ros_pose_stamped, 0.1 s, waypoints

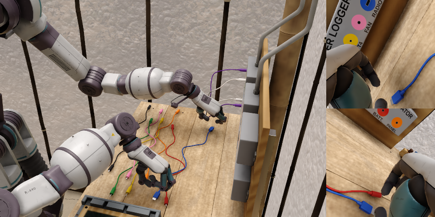R 565 -231 46, 0 -15 -99, 91 -41 6, 14, tips 24 34 133, 26 82 135, 9 55 93. L 809 195 47, 25 37 -90, -88 47 -6, 14, tips 25 -34 134, 26 -83 135, 8 -54 93. Base. Camera 602 -1046 872, -1 85 -52, 100 2 0
right_pose: {position: {x: 0.5646, y: -0.2313, z: 0.0459}, orientation: {x: 0.839, y: 0.539, z: -0.041, w: 0.065}}
right_gripper: {position: 0.0142}
right_thumb: {thumb_x: 0.0244, thumb_y: 0.0339, thumb_z: 0.1332}
right_index: {index_x: 0.0257, index_y: 0.0824, index_z: 0.1351}
right_middle: {middle_x: 0.0089, middle_y: 0.0548, middle_z: 0.0925}
left_pose: {position: {x: 0.8093, y: 0.1950, z: 0.0471}, orientation: {x: -0.507, y: 0.831, z: 0.092, w: 0.209}}
left_gripper: {position: 0.0144}
left_thumb: {thumb_x: 0.0246, thumb_y: -0.0336, thumb_z: 0.1335}
left_index: {index_x: 0.0258, index_y: -0.0828, index_z: 0.1354}
left_middle: {middle_x: 0.0080, middle_y: -0.0541, middle_z: 0.0929}
base: {forward: 0.0000, left: 0.0000, turn_left: 0.000}

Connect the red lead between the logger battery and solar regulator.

right_pose: {position: {x: 0.5652, y: -0.2313, z: 0.0441}, orientation: {x: 0.839, y: 0.539, z: -0.041, w: 0.065}}
right_thumb: {thumb_x: 0.0245, thumb_y: 0.0339, thumb_z: 0.1332}
right_index: {index_x: 0.0258, index_y: 0.0828, index_z: 0.1357}
right_middle: {middle_x: 0.0089, middle_y: 0.0545, middle_z: 0.0923}
left_pose: {position: {x: 0.8092, y: 0.1950, z: 0.0457}, orientation: {x: -0.507, y: 0.831, z: 0.092, w: 0.209}}
left_gripper: {position: 0.0149}
left_thumb: {thumb_x: 0.0236, thumb_y: -0.0329, thumb_z: 0.1337}
left_index: {index_x: 0.0258, index_y: -0.0825, index_z: 0.1353}
left_middle: {middle_x: 0.0080, middle_y: -0.0542, middle_z: 0.0931}
base: {forward: 0.0001, left: 0.0000, turn_left: 0.000}
